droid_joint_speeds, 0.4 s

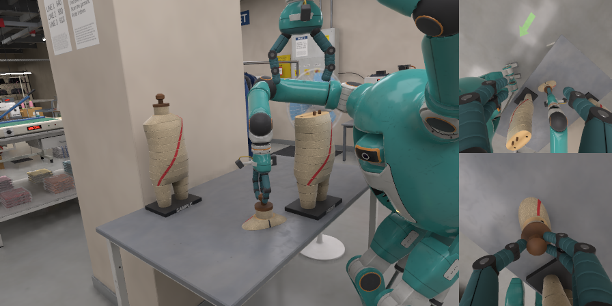R joints 123 44 -96 101 98 -71 166, 480 -29 813, 1 0 -100, 7 -100 0, 26, tips 0 -22 145, 12 20 146, -12 22 146. L joints 153 74 -81 92 -53 115 45, 428 204 1185, 0 0 -100, 97 -25 0, 89, tips 0 54 146, 12 -52 147, -12 -53 147. Torso joints 379. Base. Camera 659 878 1195, -9 -97 -24, -99 11 -7

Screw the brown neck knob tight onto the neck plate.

[-0.06, 0.01, 0.09, -0.01, -0.03, -0.07, -1.04, 0.74, 0.000, -0.004, 0.000, 0.000, 0.010, 0.000, 0.000, 0.004, 0.000, 0.00, 0.00, 0.00, 0.00, 0.00, 0.00, 0.00, 0.29, 0.000, 0.000, 0.000, 0.000, 0.000, 0.000, 0.000, 0.000, 0.000, 0.000, 0.000, 0.000, 0.000]
